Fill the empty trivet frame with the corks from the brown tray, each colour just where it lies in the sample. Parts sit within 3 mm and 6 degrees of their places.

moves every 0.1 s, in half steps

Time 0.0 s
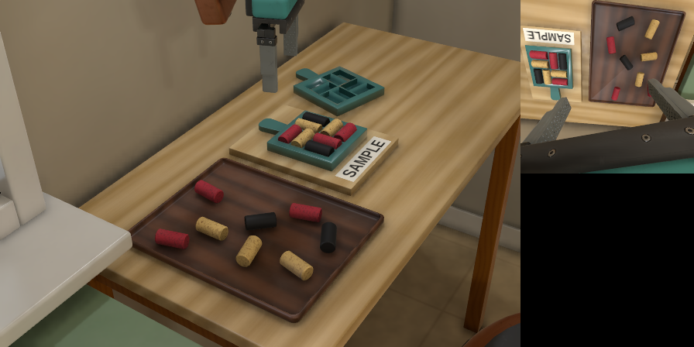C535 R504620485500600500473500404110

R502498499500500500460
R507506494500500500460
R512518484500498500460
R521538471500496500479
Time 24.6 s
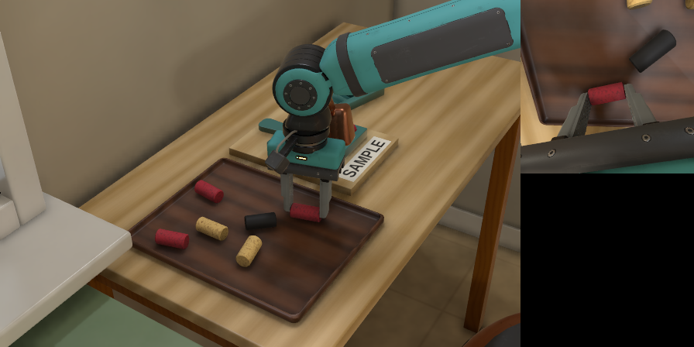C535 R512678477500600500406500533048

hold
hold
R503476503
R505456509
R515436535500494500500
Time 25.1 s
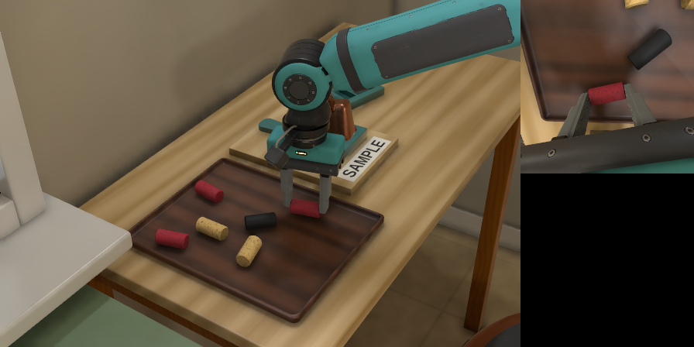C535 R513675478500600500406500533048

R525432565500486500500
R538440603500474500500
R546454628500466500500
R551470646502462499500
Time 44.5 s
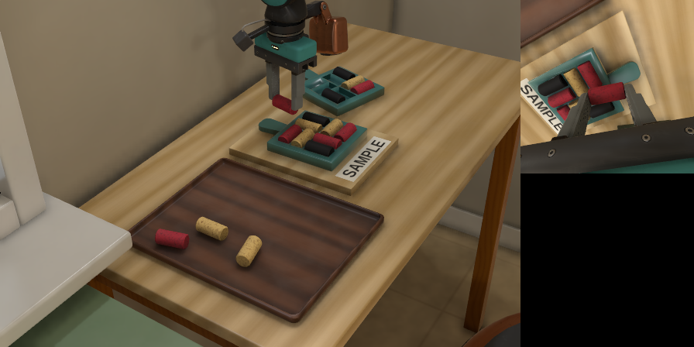C535 R508662539499600499432500573048

R598508620501508499500
R598512621503508497500
R595516618503508497500
R585520607
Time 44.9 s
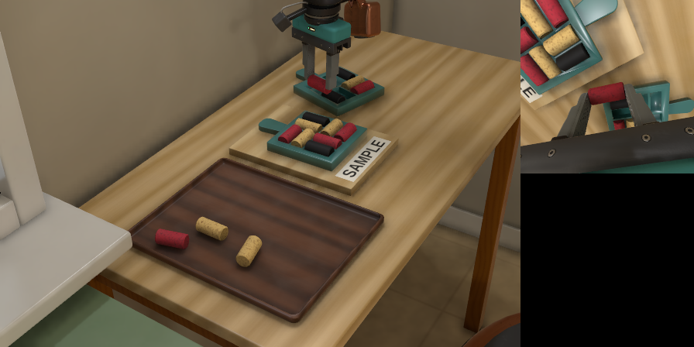C535 R525664561500600499435500576048

R572524588503506500500
R552526562503506500500
R535526539
R518518519501502498500
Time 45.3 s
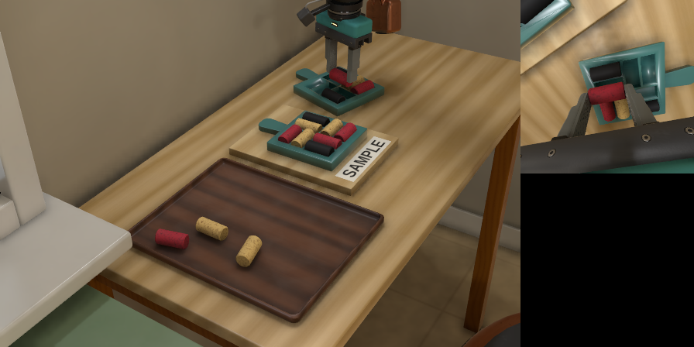C535 R536668574499600500438500578048

hold
hold
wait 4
R501496496
hold
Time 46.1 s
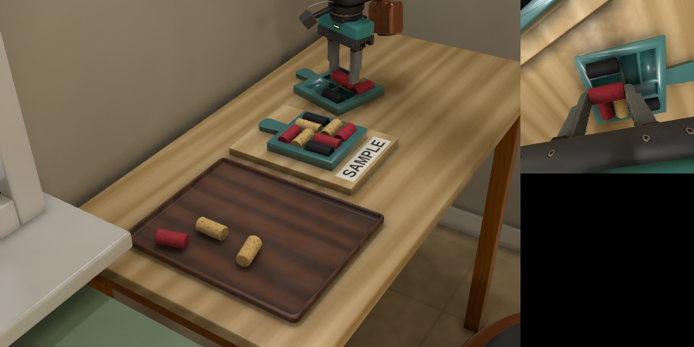C535 R537670576500600500438500578048

hold
hold
R500514500
R500528500
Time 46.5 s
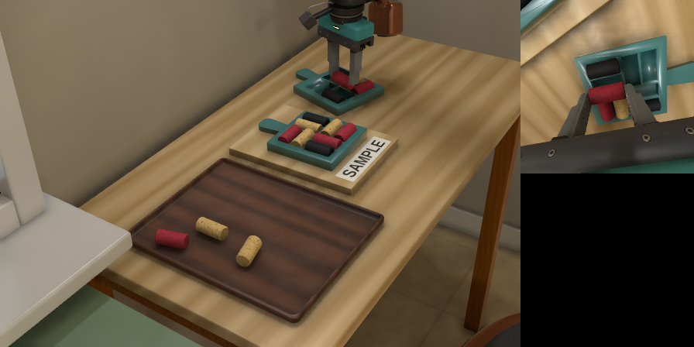C535 R536671575500600500438500578048

R500536500
R501532498
R502524497
R501516498500500500510
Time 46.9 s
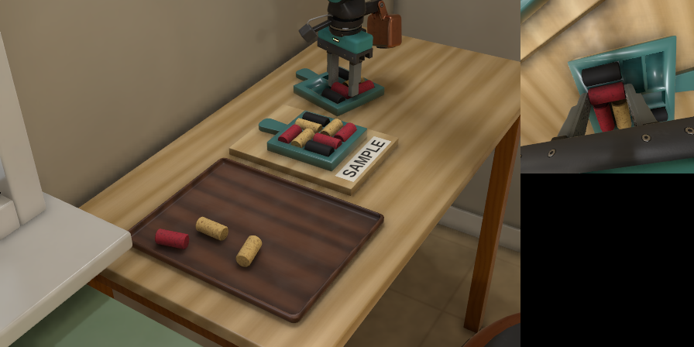C535 R536677576500600500438500578049

R501506498500500500507
hold
hold
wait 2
R499478494
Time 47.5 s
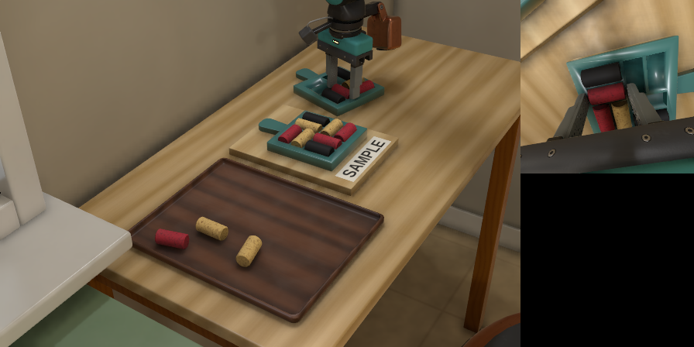C535 R536678576500600500438500578055

R494456488500500500507
R479438465500496500500
R460434438500492500500
R440442406500488500500
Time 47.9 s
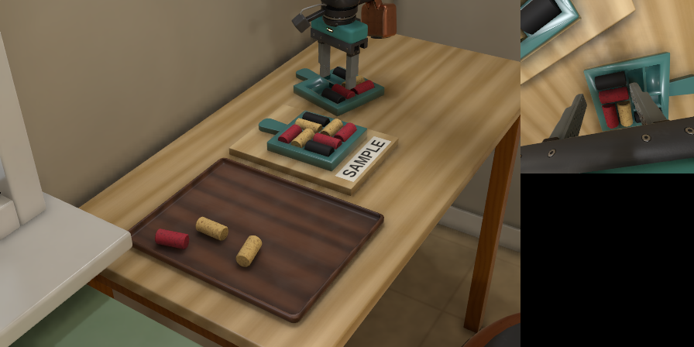C535 R532668569500600500436500576062

R424454385502486501500
R415470372500484500500
R412478367499482501500
R411486367499482501500
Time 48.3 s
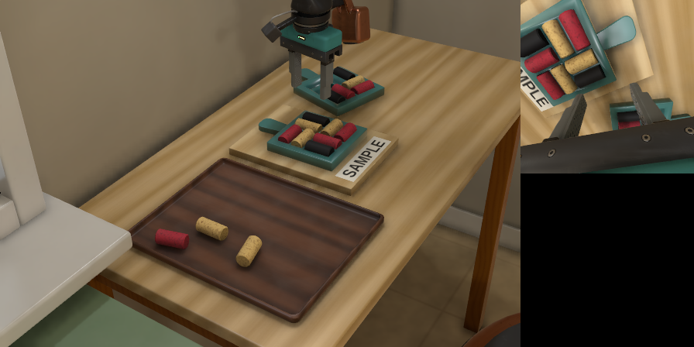C535 R516662546500600501428500570062

R412490367499482501500
R412494366499482501500
R411496365499480501500
R412500365498480501500
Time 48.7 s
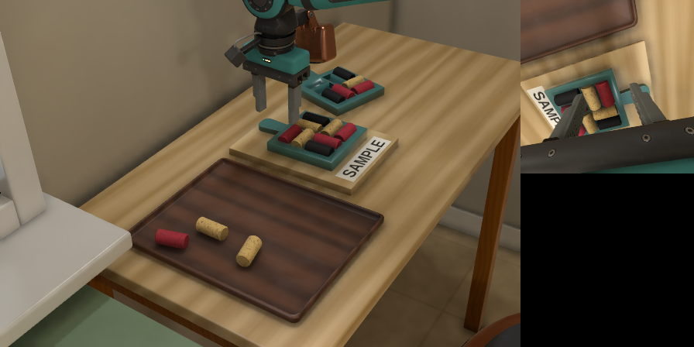C535 R500661523500600501421500561062

R410502364498480501500
R410504365498482501500
R411506365498482501500
R412508366498482501500
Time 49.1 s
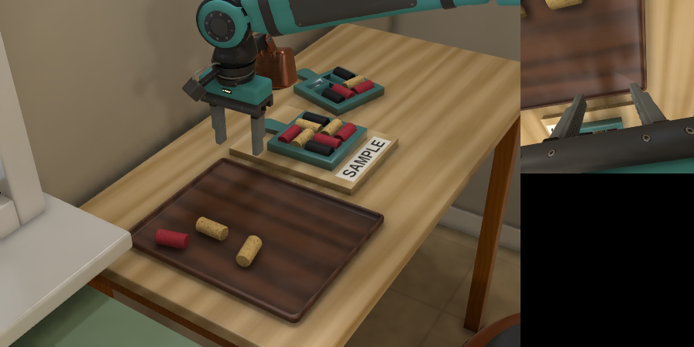C535 R484662499500600501414500551062

R412512366498482501500
R412516368498482501500
R412520371498482501500
R422526385498482501500
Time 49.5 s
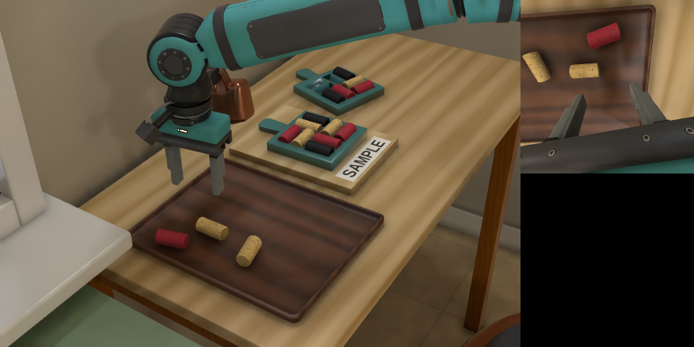C535 R468665475500600501409500541062

R434528403498482501500
R457530432498486501500
R471526456498490501500
R488518479
